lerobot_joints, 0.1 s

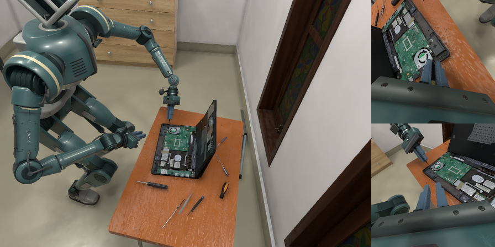R joints 1 41 -47 114 -129 24 -26, 352 -38 130, 42 77 -47, 88 -48 0, 14. L joints 52 50 -93 77 -51 38 -145, 436 191 54, 6 -69 -72, -67 51 -54, 9. Torso joints 248. Base. Camera 685 -828 1069, -11 70 -71, 98 20 5
{"right_j1.pos": 1.5, "right_j2.pos": 41.2, "right_j3.pos": -46.8, "right_j4.pos": 114.2, "right_j5.pos": -128.6, "right_j6.pos": 23.8, "right_j7.pos": -26.2, "right_grip.pos": 13, "left_j1.pos": 51.7, "left_j2.pos": 50.0, "left_j3.pos": -93.5, "left_j4.pos": 77.4, "left_j5.pos": -50.6, "left_j6.pos": 38.1, "left_j7.pos": -145.2, "left_grip.pos": 8, "t1.pos": 247.7, "forward.pos": 0.0, "left.pos": 0.0, "turn_left.pos": 0.0}

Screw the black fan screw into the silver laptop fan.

{"right_j1.pos": 1.5, "right_j2.pos": 41.2, "right_j3.pos": -46.8, "right_j4.pos": 114.1, "right_j5.pos": -128.6, "right_j6.pos": 23.8, "right_j7.pos": -26.3, "right_grip.pos": 13, "left_j1.pos": 52.6, "left_j2.pos": 50.2, "left_j3.pos": -94.7, "left_j4.pos": 77.3, "left_j5.pos": -49.3, "left_j6.pos": 38.0, "left_j7.pos": -137.6, "left_grip.pos": 0, "t1.pos": 247.7, "forward.pos": -0.1, "left.pos": 0.0, "turn_left.pos": 0.0}
